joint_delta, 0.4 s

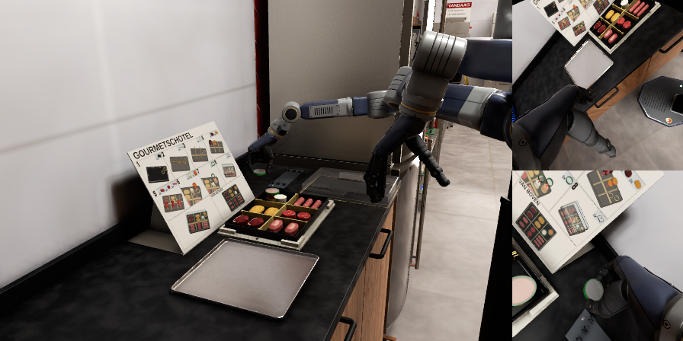R joints 79 76 -89 68 76 -47 0, 531 -547 79, 1 -2 -100, 98 -18 1, 27, tips 15 17 124, 15 74 125, 6 45 64, -10 42 58, -22 41 52. L joints -61 98 58 125 -100 -113 -100, 303 185 272, -30 22 -93, -76 53 37, 96, tips 15 12 123, 21 -106 124, 4 -106 125, -13 -107 122, -28 -104 102. Torso joints 671. Base. Camera 624 888 549, -5 -95 -31, -100 7 -3

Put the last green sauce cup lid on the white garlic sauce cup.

R563475478681496477466485t501507499i501492499m500500500r500500500l501499500 L500500499500500500501500 B500500500
